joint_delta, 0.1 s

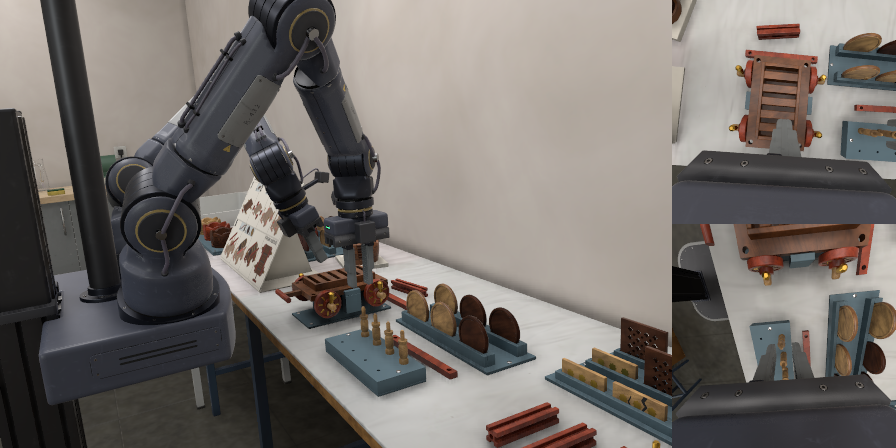R joints 11 33 24 116 -47 47 -43, 401 -166 132, 0 0 -100, 100 -1 0, 22. L joints -2 50 44 122 -91 60 107, 398 7 141, 40 0 -92, -1 -100 0, 0. Torso joints 563. Base. Camera -44 -1048 440, 41 89 -20, 90 -43 -8

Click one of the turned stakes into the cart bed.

R522512474519467461497500 L488540469497443493542501 B500500500
